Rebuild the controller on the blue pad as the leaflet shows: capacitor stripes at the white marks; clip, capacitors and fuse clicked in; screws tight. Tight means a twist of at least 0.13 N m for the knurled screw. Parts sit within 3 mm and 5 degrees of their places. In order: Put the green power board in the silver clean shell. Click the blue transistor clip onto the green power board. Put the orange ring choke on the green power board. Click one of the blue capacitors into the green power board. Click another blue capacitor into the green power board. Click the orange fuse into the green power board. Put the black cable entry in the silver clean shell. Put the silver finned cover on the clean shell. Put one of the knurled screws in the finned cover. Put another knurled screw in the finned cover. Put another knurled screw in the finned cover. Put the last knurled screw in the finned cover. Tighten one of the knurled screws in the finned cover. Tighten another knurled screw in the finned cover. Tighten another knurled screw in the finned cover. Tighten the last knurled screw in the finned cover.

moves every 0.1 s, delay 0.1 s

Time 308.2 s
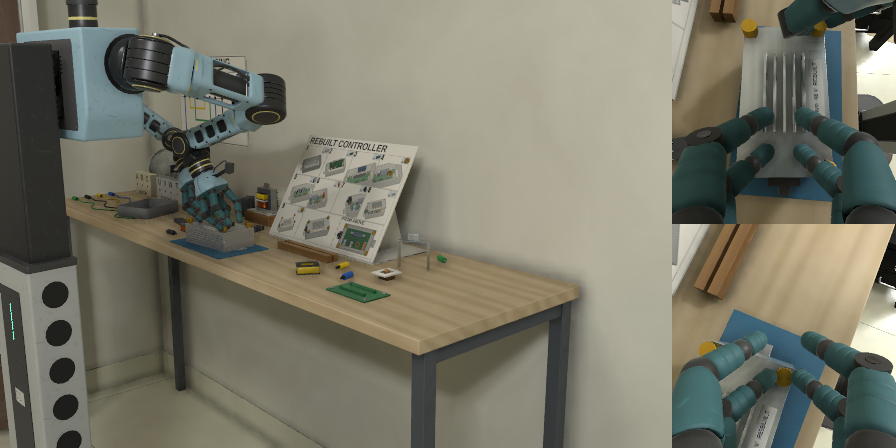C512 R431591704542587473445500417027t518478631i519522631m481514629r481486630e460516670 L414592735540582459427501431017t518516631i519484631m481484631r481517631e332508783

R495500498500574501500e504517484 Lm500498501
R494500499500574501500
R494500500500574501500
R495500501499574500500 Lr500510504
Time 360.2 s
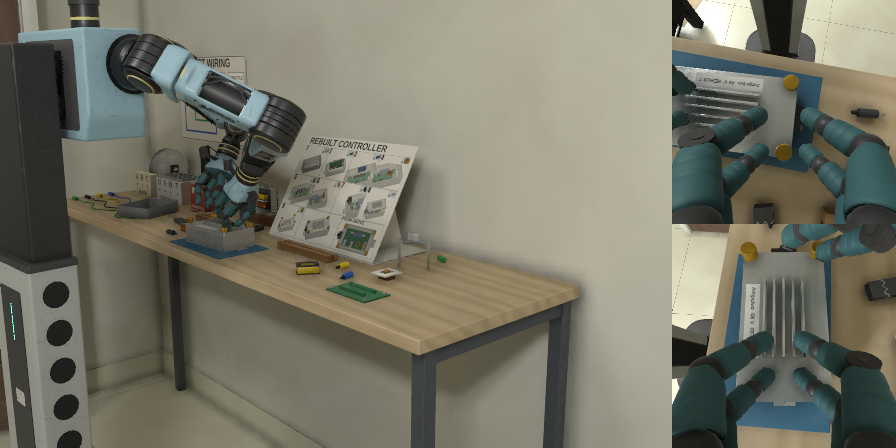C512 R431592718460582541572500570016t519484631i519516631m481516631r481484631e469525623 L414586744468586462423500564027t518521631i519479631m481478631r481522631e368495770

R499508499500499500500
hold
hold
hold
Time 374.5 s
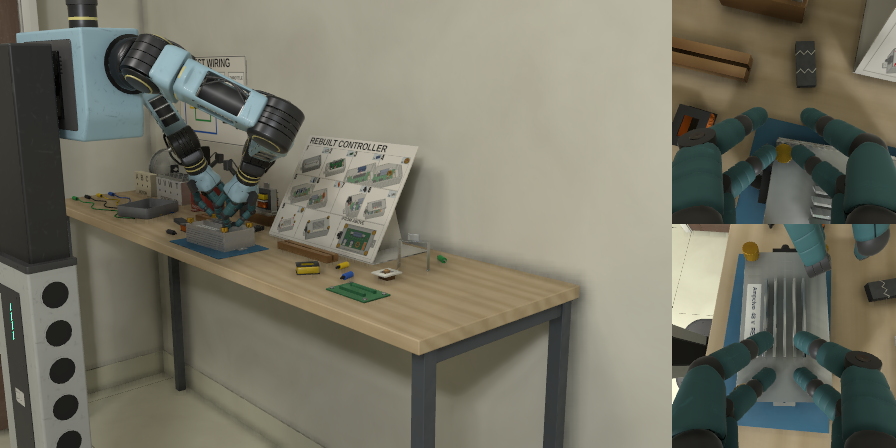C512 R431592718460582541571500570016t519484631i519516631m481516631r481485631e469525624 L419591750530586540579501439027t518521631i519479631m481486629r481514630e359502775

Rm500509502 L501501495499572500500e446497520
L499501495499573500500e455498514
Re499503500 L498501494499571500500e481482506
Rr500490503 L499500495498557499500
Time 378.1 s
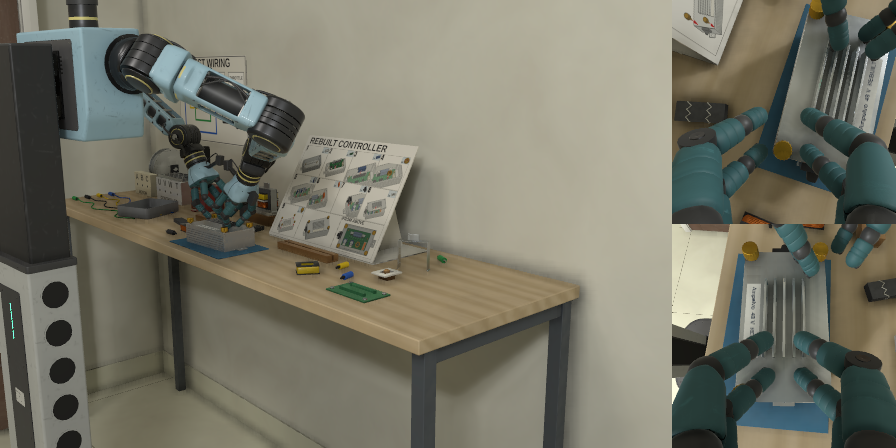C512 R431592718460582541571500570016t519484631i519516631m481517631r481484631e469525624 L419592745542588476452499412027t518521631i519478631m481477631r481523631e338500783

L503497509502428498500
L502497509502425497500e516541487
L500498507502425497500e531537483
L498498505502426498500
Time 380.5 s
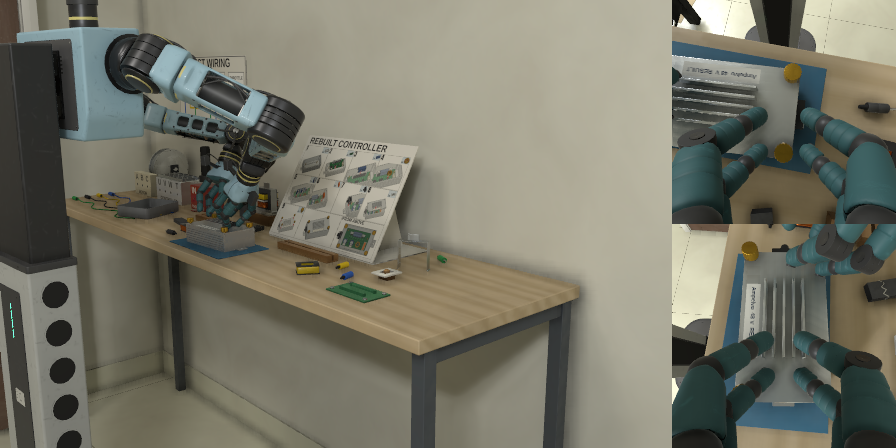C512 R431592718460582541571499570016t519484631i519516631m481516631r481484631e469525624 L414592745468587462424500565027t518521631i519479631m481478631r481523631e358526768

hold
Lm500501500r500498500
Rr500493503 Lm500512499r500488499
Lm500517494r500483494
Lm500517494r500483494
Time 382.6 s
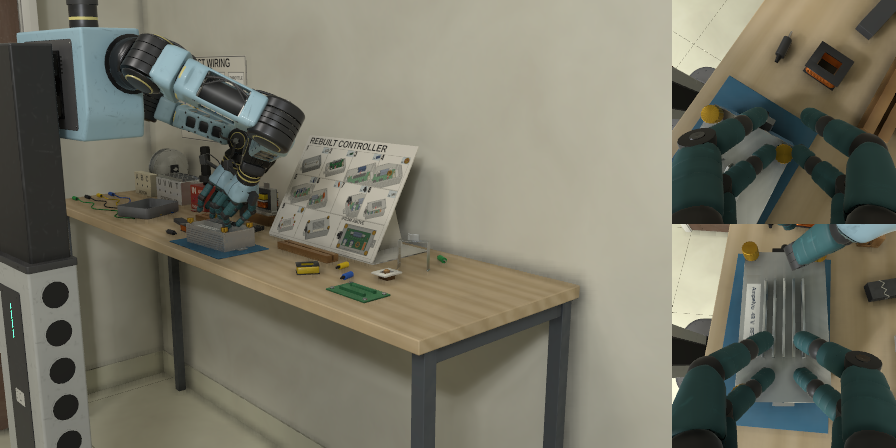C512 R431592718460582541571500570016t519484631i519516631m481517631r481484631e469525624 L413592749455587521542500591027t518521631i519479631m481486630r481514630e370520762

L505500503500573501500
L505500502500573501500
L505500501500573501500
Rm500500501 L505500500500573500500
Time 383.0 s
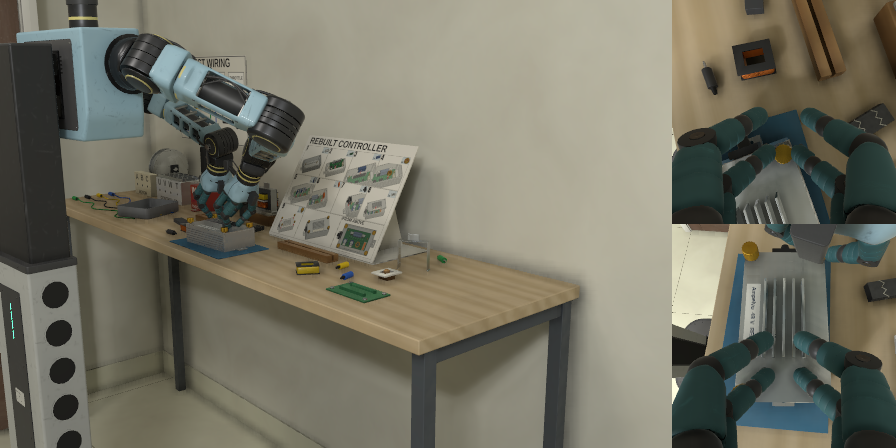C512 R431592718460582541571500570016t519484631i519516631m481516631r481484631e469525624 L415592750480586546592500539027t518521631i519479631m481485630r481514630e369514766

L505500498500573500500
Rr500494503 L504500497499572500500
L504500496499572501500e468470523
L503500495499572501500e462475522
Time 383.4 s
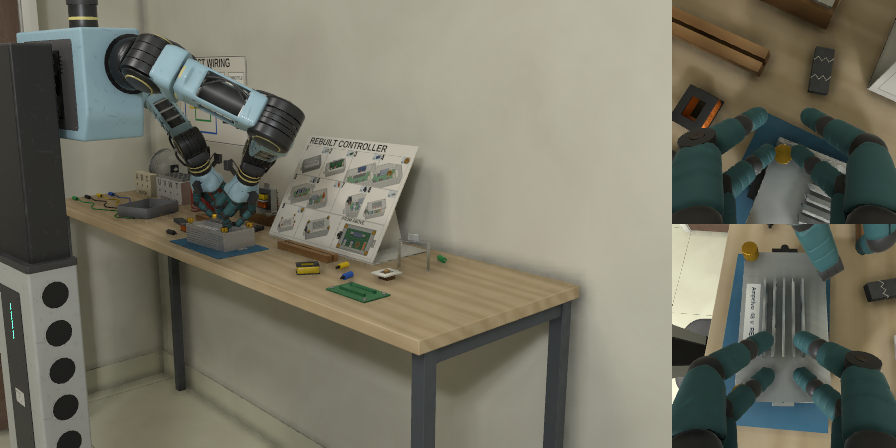C512 R431592718460582541571500570016t519484631i519516631m481516631r481484631e469525624 L418592750522586546590500457027t518521631i519479631m481485630r481514630e362506773

Rr500494502 L502500494499572500500e453487521
L500500494499572500500e447497519
L499501494499572500500e455498514
Rm500501500 L498501493499570499500e478485507
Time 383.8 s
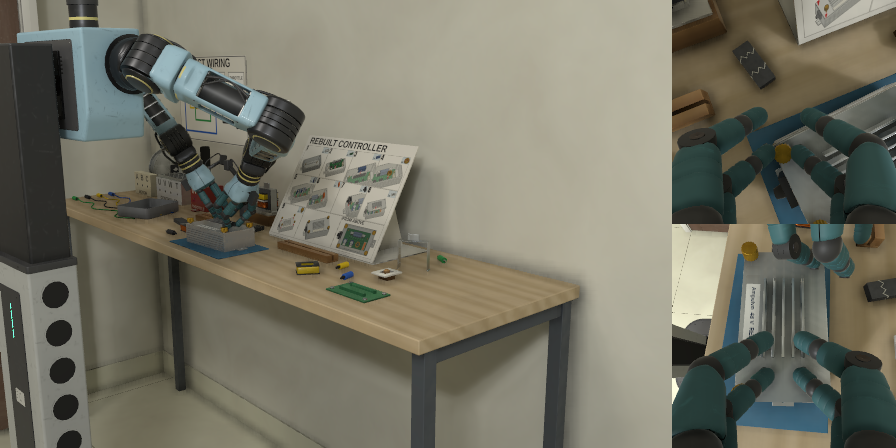C512 R431592718460582541571500570016t519484631i519516631m481516632r481483632e469525624 L420592748547587510519501402027t518521631i519478631m481485630r481513630e348500781

Re499503501 L498500494498560499500e505470499
Rr500495502 L498499497498547498500e521464493
L501499500499537498500e513483496
Rr500495502 L502499500500533499500
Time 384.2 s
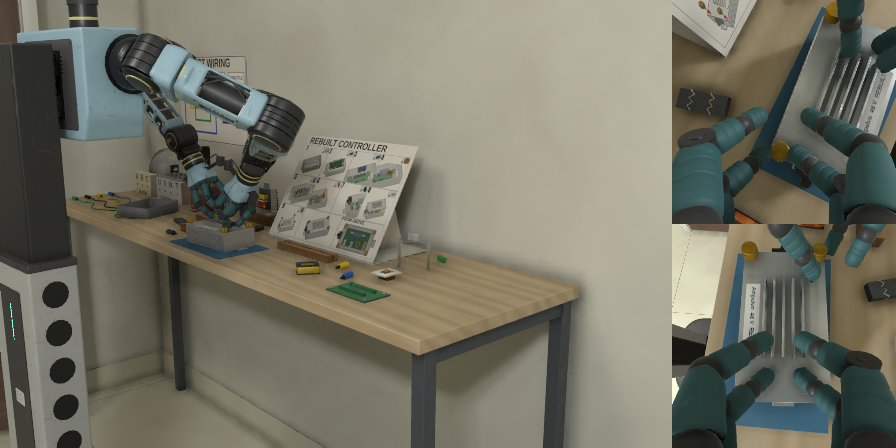C512 R431592718460582541571500570016t519484631i519516631m481516631r481483631e469525624 L419592745543587477453500412027t518521631i519478631m481483630r481511629e345492782

L500499499500534499500e483531505
L499500498499534500500
L499499498498527500500
L500499498498516500500
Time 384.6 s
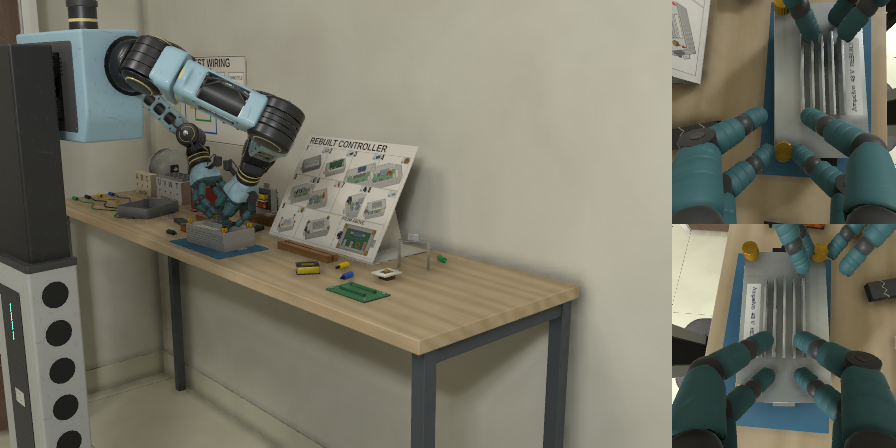C512 R431592718460582541571500570016t519484631i519516631m481517631r481484631e469525624 L419592745534587465427501432027t518521631i519478631m481485630r481513630e343497782

hold
hold
Rm500500501
hold
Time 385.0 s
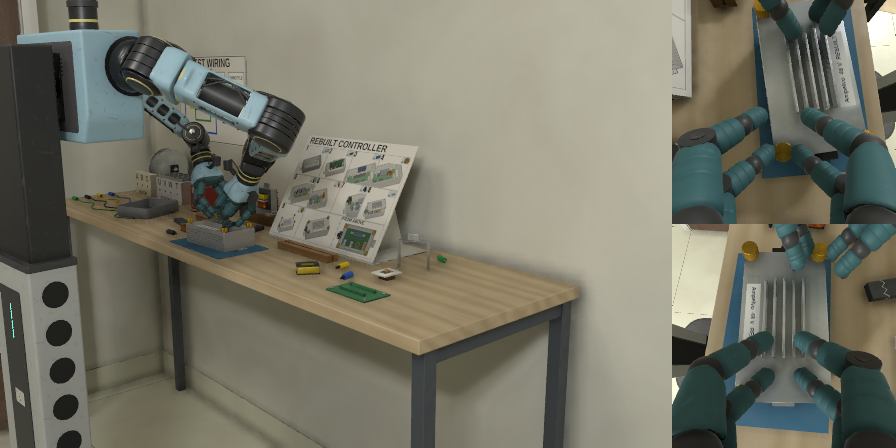C512 R431592718460582541571500570016t519484631i519516631m481516631r481484631e469526624 L418592744528587459418500443027t518521631i519478631m481485630r481513630e342501782

Lm500491500r500510500
Rr500495503 Lm500490499r500508499
Lm500492499r500507498
Lm500492500r500508500
Rm500499500 Lm500498501r500504501
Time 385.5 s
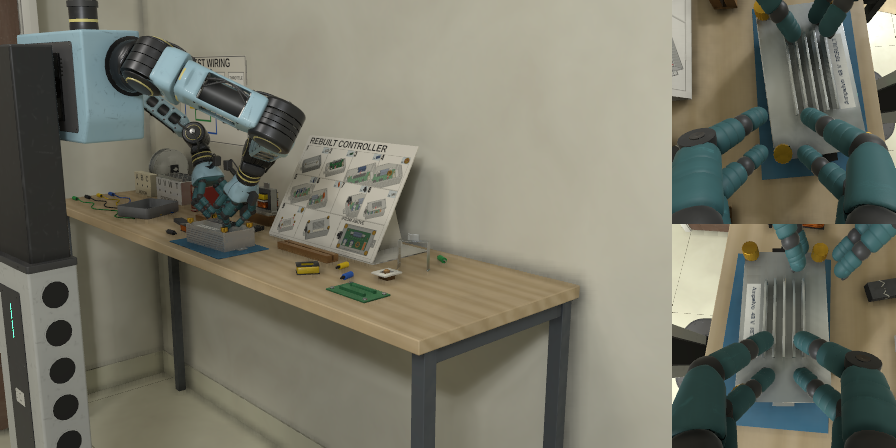C512 R431592718460582541571500570016t519484631i519516631m481517631r481484631e469526624 L419592744528587459418500443027t518521631i519478631m481477629r481521629e342501782

Rr500495502 Lm500500502r500501502
Lm500502501
Lm500502501
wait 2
L500500501500489500500
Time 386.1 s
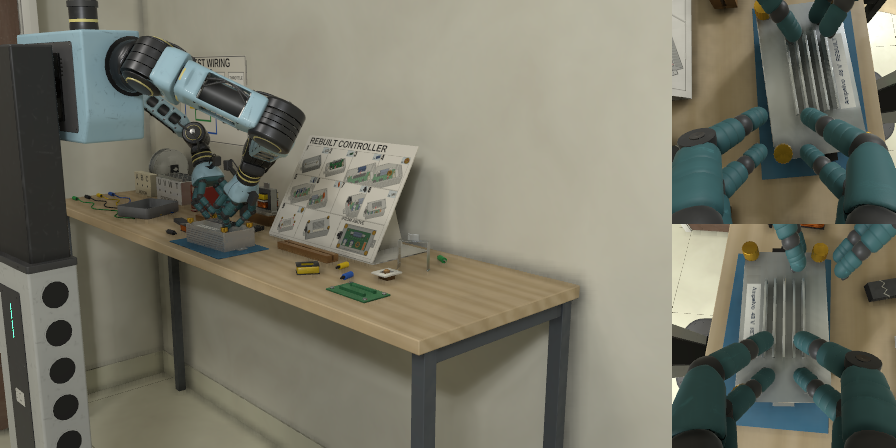C512 R431592718460582541571500570016t519484631i519516631m481516631r481484631e469526624 L419592744528587459418500443027t518521631i519478631m481477631r481523631e342501782

L501499502501477500500e494491502
Re498505500 L501499503501465500500e494489502
L501498501500458500500e486502502
Rm500498500 L501498500499452500500e480519502
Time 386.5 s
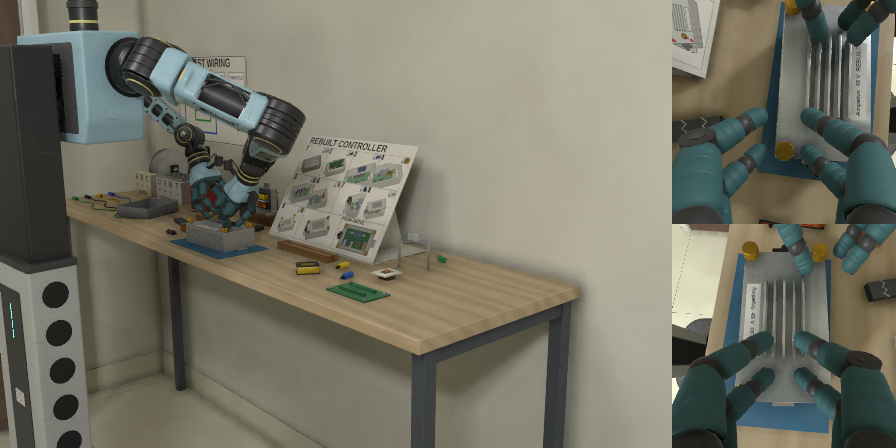C512 R431592718460582541571500570016t519484631i519516631m481516631r481484631e469526624 L419592745538587469436501423027t518521631i519478631m481477631r481523631e341499783

L501499501499443500500
L502498505500435499500
L503497508502429497500
L503497508502426497500
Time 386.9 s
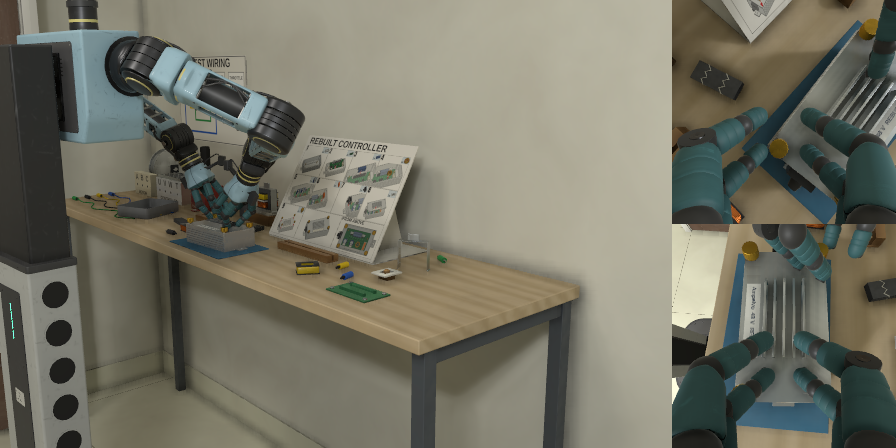C512 R431592718460582541571500570016t519484631i519516631m481516631r481484631e469526624 L419592746547588497494499400027t518521631i519479631m481477631r481523631e335507783

L501497507502425497500e530540482
L498499506502425498500e540536478
L496499504502426499500
Rr500496502 L495500502502427500500e549524471
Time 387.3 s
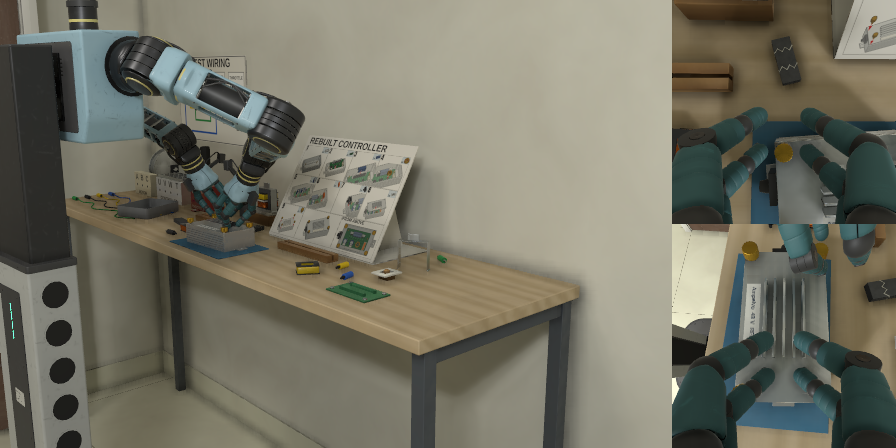C512 R431592718460582541571500570016t519484631i519516631m481516631r481484631e469526624 L419591750535587535571499430027t518521631i519479631m481477631r481523631e342520778

L494500500501427501500e552507473
L493500499501427501500e551496475
L493499498501427501500e547490477
L493499497501427502500e542484479
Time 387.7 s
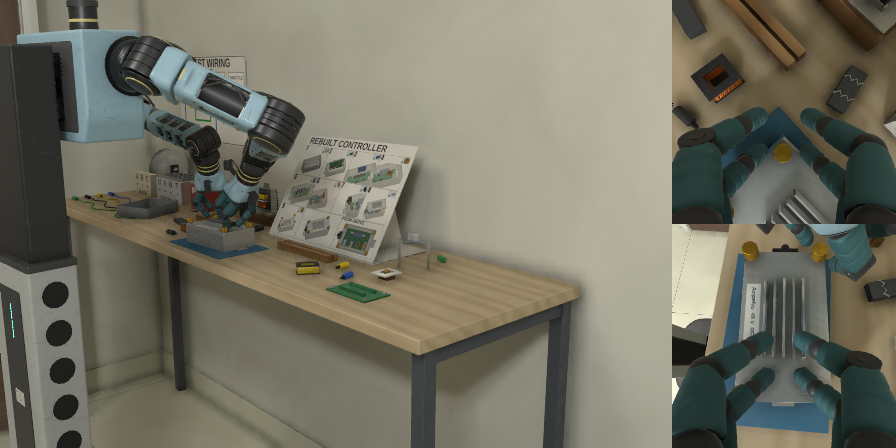C512 R431592718460582541571500570016t519484631i519516631m481516631r481484631e469526624 L417592751498587549600499505027t518521631i519479631m481477631r481523631e357525769

L495498497501427502500e535482482
L496498496500427501500e527486485
Rm500498500 L497498495500427500500e514496490
L497498494500427500500
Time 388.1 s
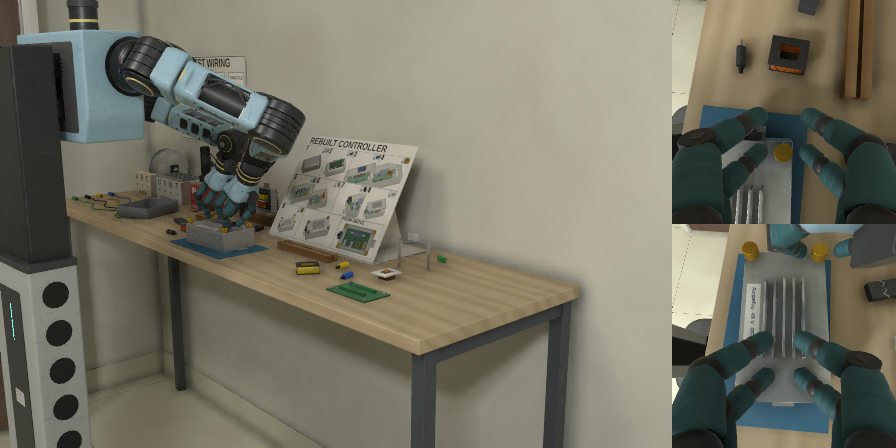C512 R431592718460582541571500570016t519484631i519516631m481516631r481484631e469526624 L414591749461587532563499578027t518521631i519479631m481477631r481523631e369520763

L498499494499427500500
L498500495499427500500
L500501496500428500500
Rm500497500 L501502496500431501500
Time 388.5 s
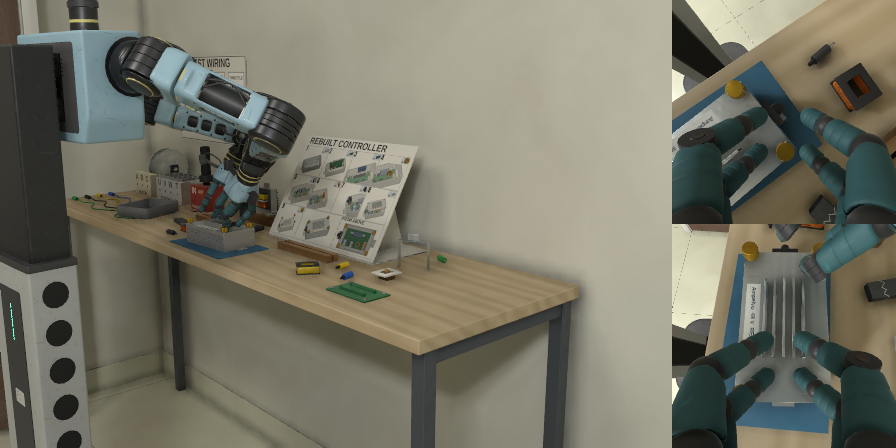C512 R431592718460582541571500570016t519484631i519516631m481516631r481484631e469526624 L413591746451587492483500599027t518521631i519479631m481477631r481523631e368523763

L502502497499441501500
Rr500497502 L501502498499455500500
L501501499499473500500
hold
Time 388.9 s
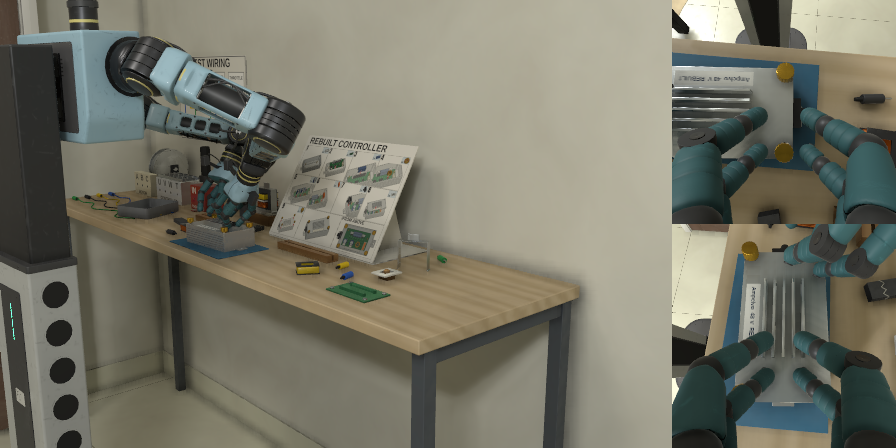C512 R431592718460582541571500570016t519484631i519516631m481516631r481483631e469526624 L414592745465587464427499569027t518521631i519479631m481477631r481523631e360526767

hold
hold
hold
Lm500510500r500490501
Lm500517494r500483494
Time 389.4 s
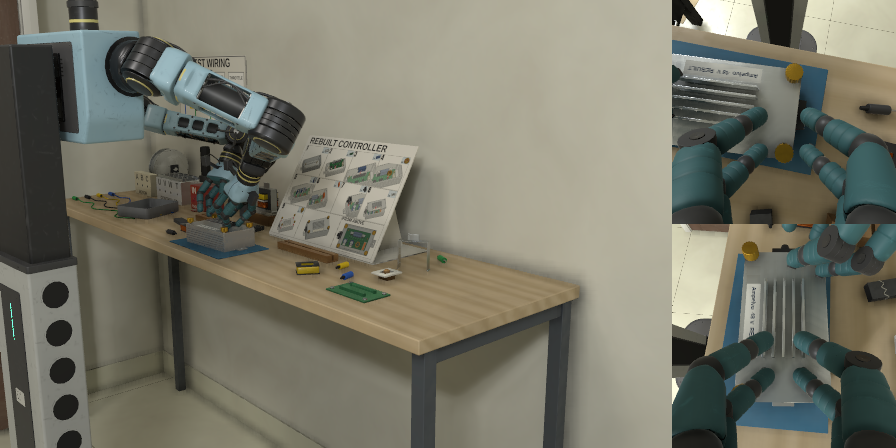C512 R431592718460582541571500570016t519484631i519516631m481516631r481484631e469526624 L415592744468586461423500564027t518521631i519479631m481477631r481523631e358527768

Lm500517494r500483494
Lm500517493r500483493
Lm500517493r500483493
L500499500
Rr500498502
Lr500484492
Rm500498499
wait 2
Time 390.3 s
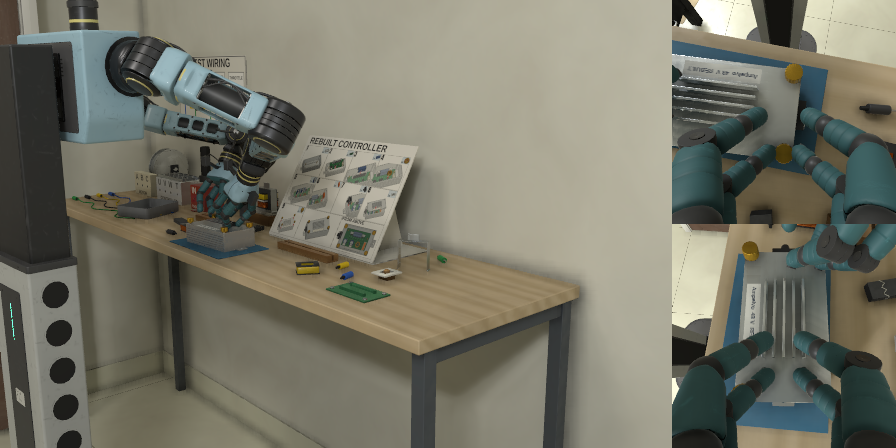C512 R431592718460582541571500570016t519484631i519516631m481516631r481484631e469526624 L414592744467586461423500564027t518521631i519479631m481486630r481514630e358527768

L499499501500511499500
L499499501500524499500
Rr500496502 L498500503501542500500
Rm500500501 L498499504501557500500
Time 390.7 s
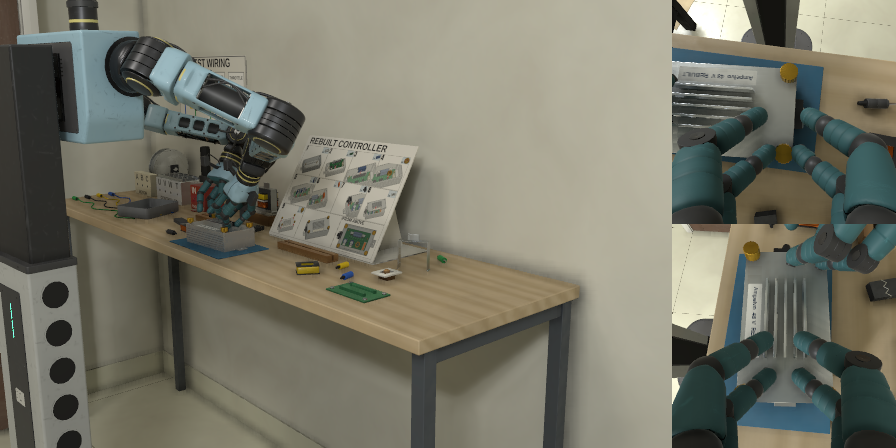C512 R431592718459582541571500570016t519484631i519516631m481515630r481485631e469526624 L414592745466586463427500568027t518521631i519479631m481486630r481514630e360526767

Rr500495502 L498499505501567500500
Rm500501501 L499499505500571500500
L501499505500572501500
Rm500502501 L502499505501573501500
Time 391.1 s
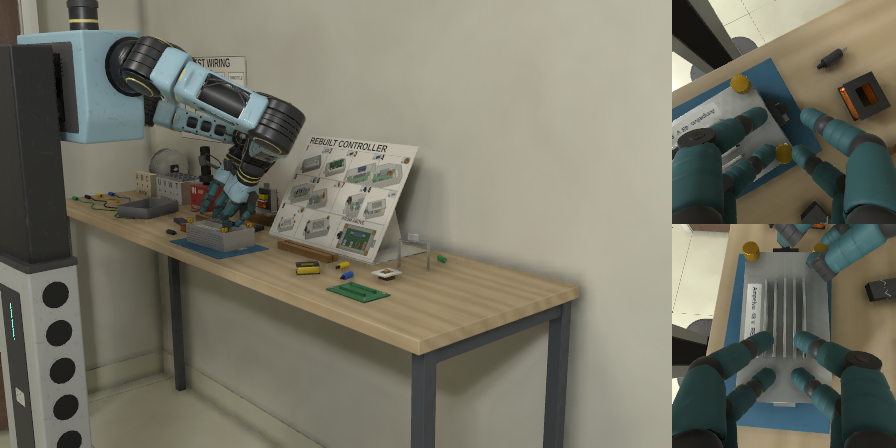C512 R431592718459582541571500570016t519484631i519516631m481514631r481484631e469526624 L413592747451587496492500600027t518521631i519479631m481486630r481514629e368523763

Rm500503501 L503499505501573500500
L504499504500573500500
L504499503500573501500
Rm500504501 L505499502500573501500
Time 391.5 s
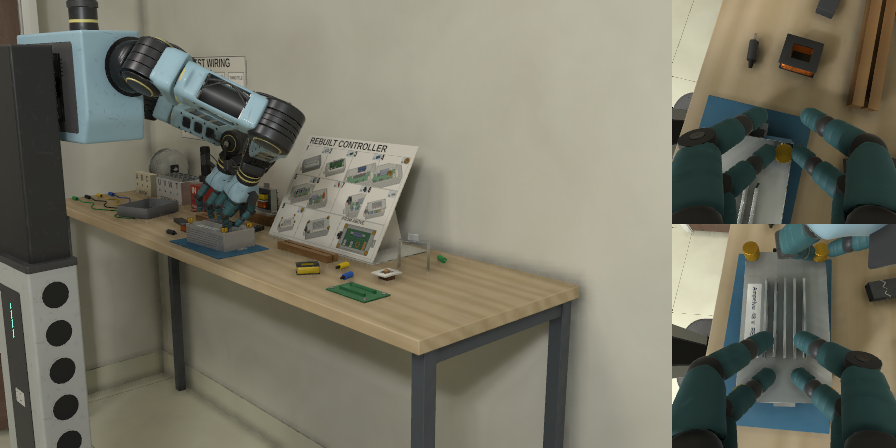C512 R431592718460582541571500570016t519484631i519516631m481514631r481485631e469526624 L414592749464587534569500573027t518521631i519479631m481486630r481514629e370518763

Rr500495503 L505499501500573500500
L505499500500573500500
Rm500504502r500494503 L505500498500572500500
Rm500504502 L504500497500572501500
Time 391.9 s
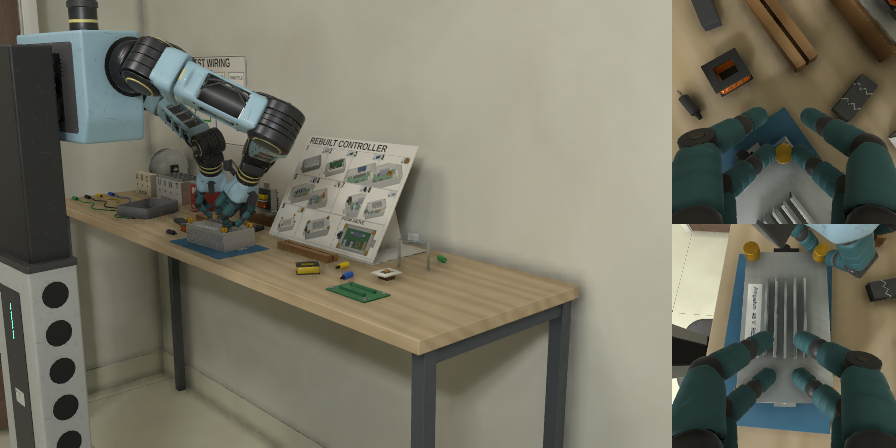C512 R431592718460582541571500570016t519484631i519516631m481515630r481485631e469526624 L417592751496586550600500507027t518521631i519479631m481486630r481514629e366511770

Rm500505502 L504499496499572501500e467469523
Rr500493503 L503499495499572501500e460472523
L501499494499572500500e450486522
Rm500506502 L500500494499572500500e446498519
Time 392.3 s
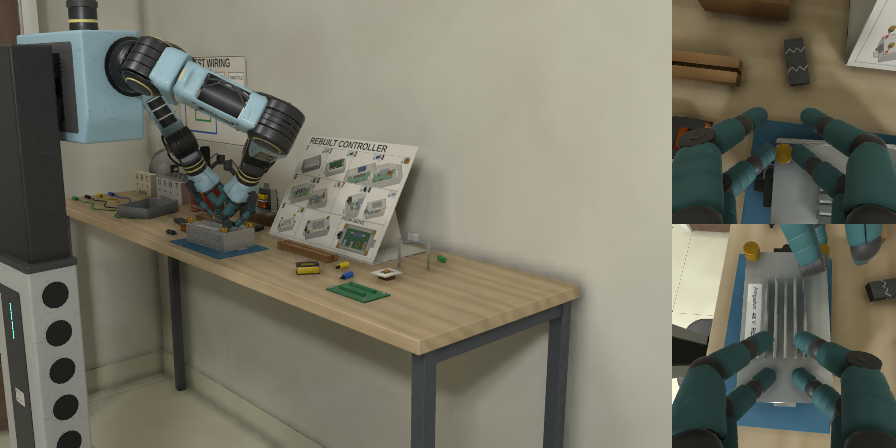C512 R431592718460582541571500570016t519484631i519516631m481515631r481485631e469526624 L420592749538587533565501424027t518521631i519479631m481486630r481514629e356501777

Rr500493503 L499500494499571500500e454498514
L498500493498570500500e477485507
Rm500507502e499502501 L498499494498560499500e504470499
Rr500492503 L500498497498549498500e514470496
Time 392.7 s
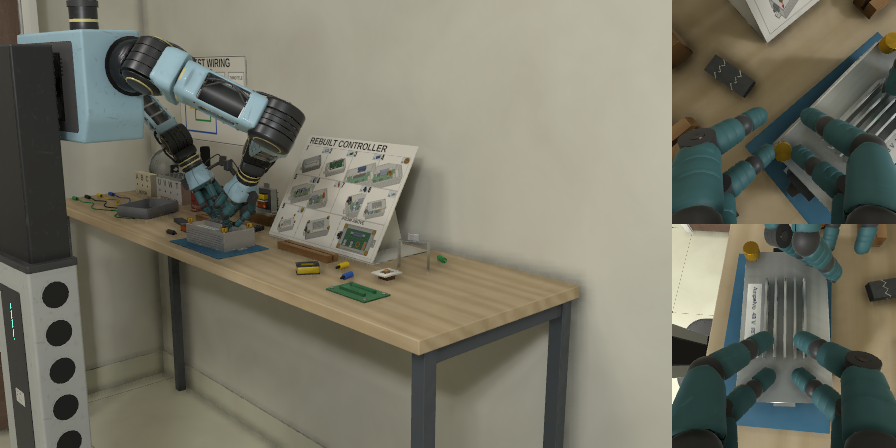C512 R431592718460582541571500570016t519484631i519516631m481515631r481485631e469526624 L420592747548588500497501400027t518521631i519478631m481485630r481513629e342499782

L502498499499540498500e507492498
Re499503502 L503499499499537499500e493518502
Rm500508502 L502499498499536499500
L500499497498534500500m500516493r500485493
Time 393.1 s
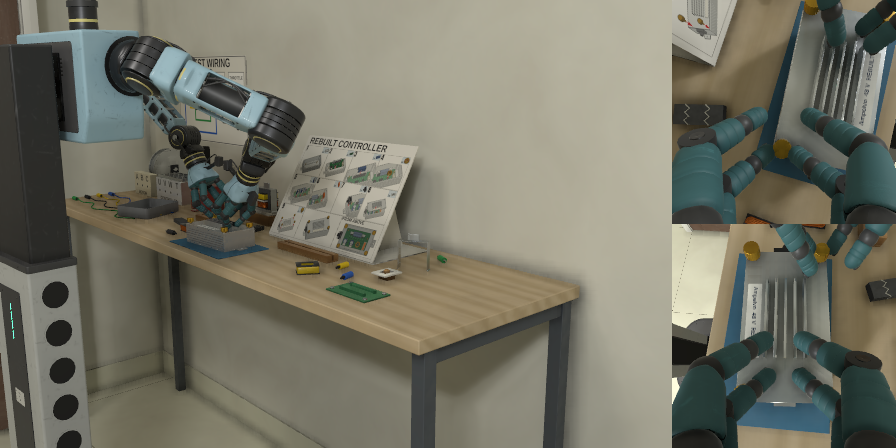C512 R431592718460582541571500570016t519484631i519516631m481515631r481485631e469526624 L419592745540587473443501418027t518521631i519478631m481485630r481512628e343494782

Rr500491503 L501499497498524500500
hold
Rm500507503
Rm500508503r500490503
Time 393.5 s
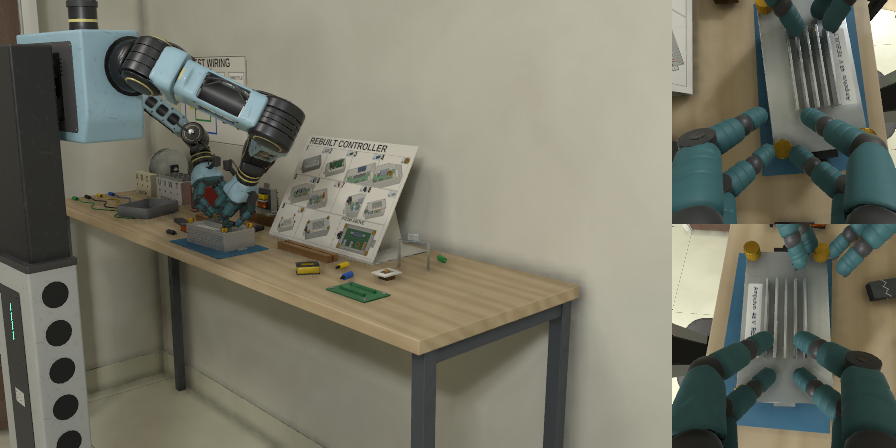C512 R431592718460582541571500570016t519484631i519516631m481516631r481485631e469525624 L418592745529587460418501442027t518521631i519478631m481485630r481512628e341502782

hold
L502499497
Lm500490500r500508499
Lm500491499r500507498
Rm500509503 Lr500507498
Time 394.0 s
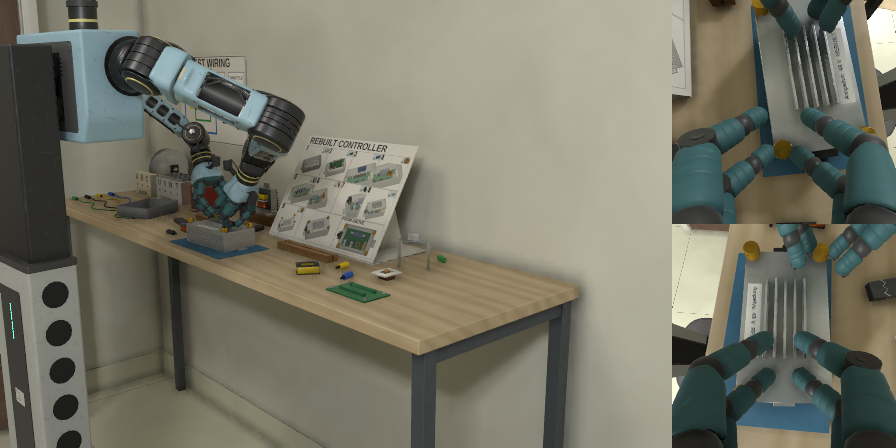C512 R431592718460582541571500570016t519484631i519516631m481515631r481484631e469525624 L418592745528587459417501444027t518521631i519478631m481485630r481513628e341502782

Rr500490503 Lm500493500r500509499
Lm500498501r500507502
Lm500500501r500503503
Rm500510503 Lm500502501r500499503
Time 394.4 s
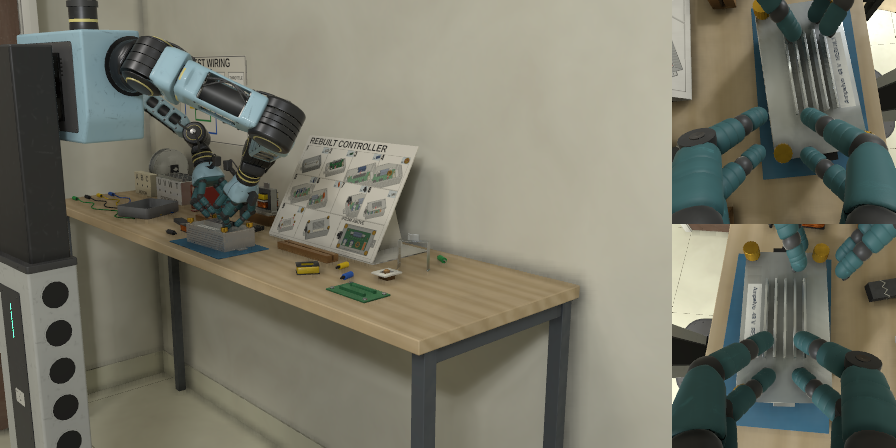C512 R431592718460582541571500570016t519484631i519516631m481515631r481484631e469525624 L419592744528587459417500444027t518521631i519478631m481476630r481524627e342502782

Lr500499503
Lr500499502
Rr500489503
hold
Rm500511503
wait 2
L500499501500489500500
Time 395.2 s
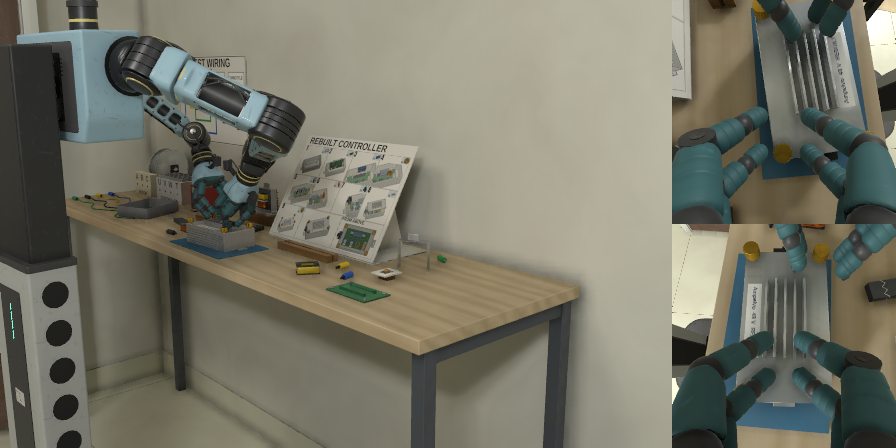C512 R431592718460582541571500570016t519484631i519516631m481515631r481484631e469525624 L419592744528587459417500444027t518521631i519478631m481477631r481523631e342502782

L501499502500477500500e493493502
Rm500512503 L501499502500464500500e487495503
Rr500489504 L501498502500455500500e482505503
L501498501500448500500
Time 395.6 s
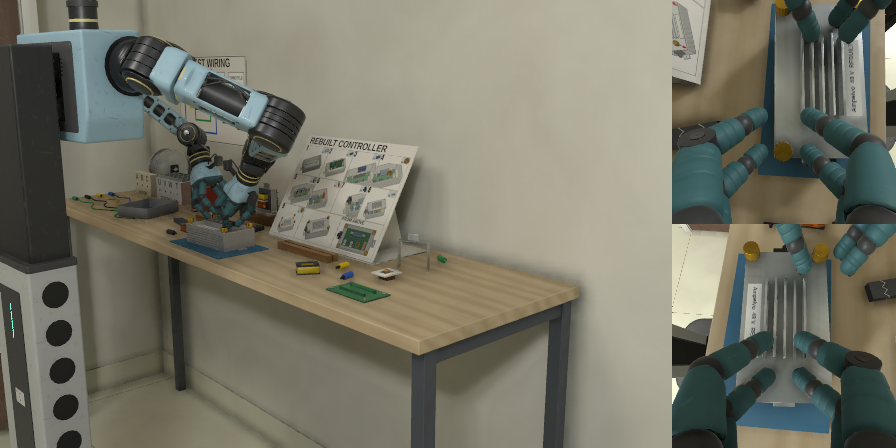C512 R431592718460582541571500570016t519484631i519516631m481515631r481484631e469525624 L419592745535587466431500428027t518521631i519478631m481478631r481523631e340500783

Rm500512503r500488504 L502498502500441499500
L503498504501435498500
L503497507501429497500
L502497508502427497500e518540487
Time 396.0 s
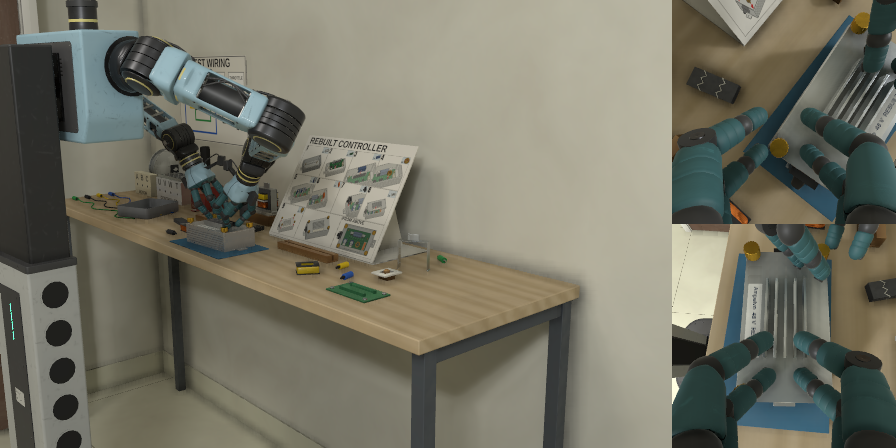C512 R431592718460582541571500570016t519484631i519516631m481516631r481485631e469525624 L419592746546588489477499403027t518521631i519479631m481478631r481523631e334508783

L500497507502426497500
Rr500487503 L499498506502426498500
L497499504501426499500
L495500502501426500500e549523472
